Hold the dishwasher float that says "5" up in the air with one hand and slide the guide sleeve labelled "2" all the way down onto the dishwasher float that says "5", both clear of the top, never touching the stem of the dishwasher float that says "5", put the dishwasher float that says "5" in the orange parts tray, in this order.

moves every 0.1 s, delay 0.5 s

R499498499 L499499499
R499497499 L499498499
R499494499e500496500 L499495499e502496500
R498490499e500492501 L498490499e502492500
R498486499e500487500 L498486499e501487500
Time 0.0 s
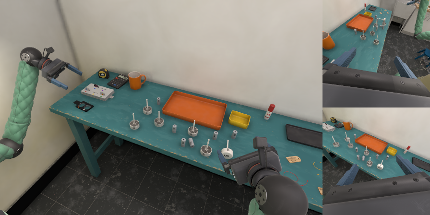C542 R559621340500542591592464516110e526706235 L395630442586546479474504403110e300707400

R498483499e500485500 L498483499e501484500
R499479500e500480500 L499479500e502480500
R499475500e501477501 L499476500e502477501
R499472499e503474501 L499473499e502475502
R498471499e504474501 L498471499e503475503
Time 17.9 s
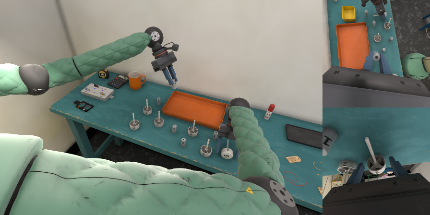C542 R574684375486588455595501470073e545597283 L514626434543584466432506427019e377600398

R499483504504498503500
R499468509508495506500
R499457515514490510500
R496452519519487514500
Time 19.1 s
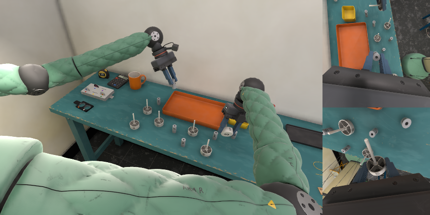C542 R568657391468594488594533506049e550589275 L514626434543584466432506427019e377600398

R455504536528487503500e481534507
R456507534528488502500
R457509533528488500500
R458509531528489499500
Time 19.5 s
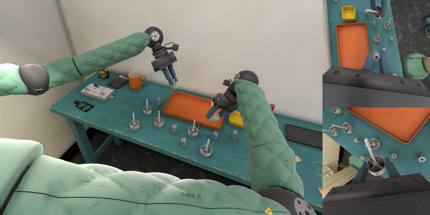C542 R553652406457590512585535538049e548594275 L514626434543584466432506427019e377600398

R461508528525491498500
R465507524522493498500
R473503519514496498500
R477502513
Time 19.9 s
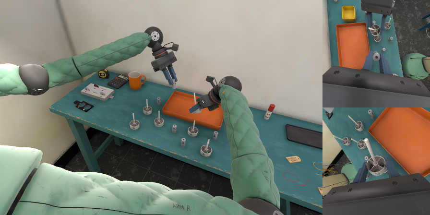C542 R535655421450578537575518564049e541606275 L514626434543584466432506427019e377600398

R487496508
R492495504
R496495501
R497496499
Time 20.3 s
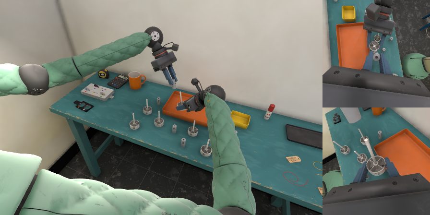C542 R521658431447566553568495574049e534617275 L514626434543584466432506427019e377600398

R499496499501500500500
hold
R499498499
hold
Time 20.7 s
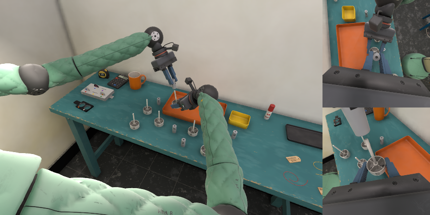C542 R518657433447566554568495574049e533618277 L514626434543584466432506427019e377600398

hold
L498499499501500501500
L498500499
L498501499501500501500
L498502499
L499502498
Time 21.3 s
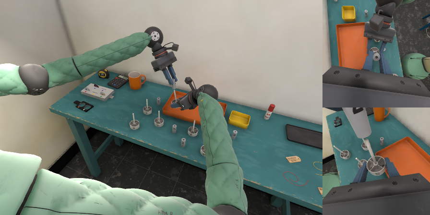C542 R518656433447565554567494574049e533618277 L514626434543584466432506427019e377600398

L499502498
L500502498
L500503499
L500504498
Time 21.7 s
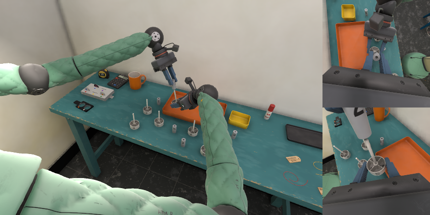C542 R518656433447565554567494574049e533618277 L514627434542585467432505427019e377600398

L499504498
L499503498e510492499
L499503499
L500503499
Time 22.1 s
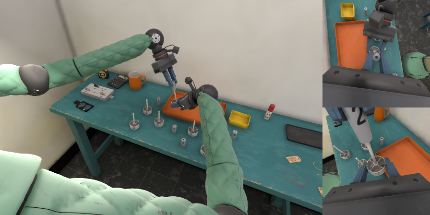C542 R518656433447565554567494574049e533618277 L515629434542585467432505427019e377600397

L500504499
L500504498
L499504498
L499503498
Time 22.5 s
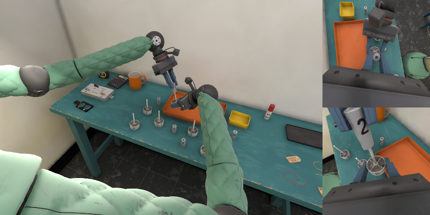C542 R518656433447565554567494574049e533618277 L515632434542585467432505427019e377600397

L500503499
L500504499
L500504498
L499503498
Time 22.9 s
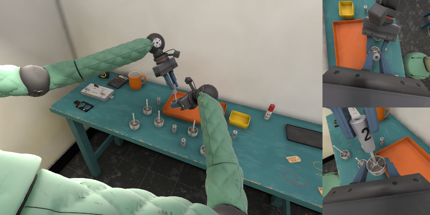C542 R518656433447565554568494574049e533618277 L515634433542585467432505427019e378601396

L500503498
L500503499
L500504499
L499504498
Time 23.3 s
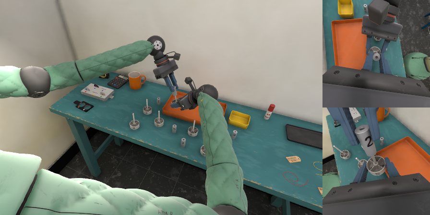C542 R518656433447565554568494574049e533618277 L516637433542585467432505427019e378602395

L499503498
L499503498
L500503499
L500504499
